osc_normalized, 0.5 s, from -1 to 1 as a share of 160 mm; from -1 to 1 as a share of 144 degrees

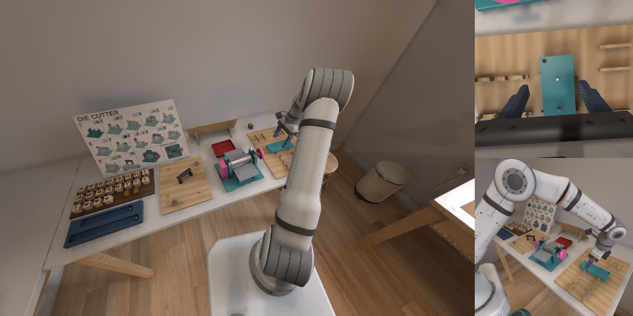R 584 -215 75, -6 29 -95, 98 19 0, 78. Base. Camera 1 135 657, 65 -13 -75, -19 -98 0

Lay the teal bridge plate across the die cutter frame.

[0.055, -0.091, -0.070, -0.105, -0.019, -0.005, -0.42, 0.000, 0.000, 0.000]
